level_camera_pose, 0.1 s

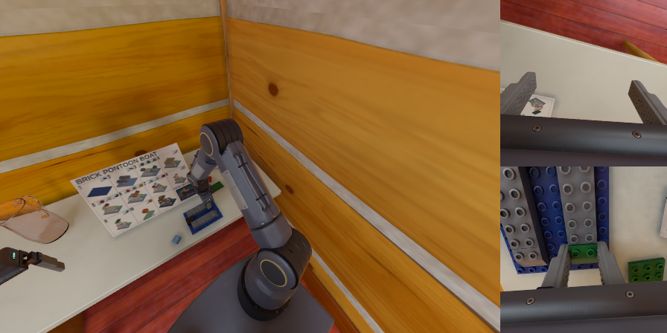R -217 754 441, -1 100 0, -57 0 82, 30. L -537 491 62, 0 100 0, -74 0 -68, 110. Base. Camera 1523, 0 73 68, 100 0 0
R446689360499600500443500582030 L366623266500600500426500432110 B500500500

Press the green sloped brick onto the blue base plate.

R446691360499600500443500582000
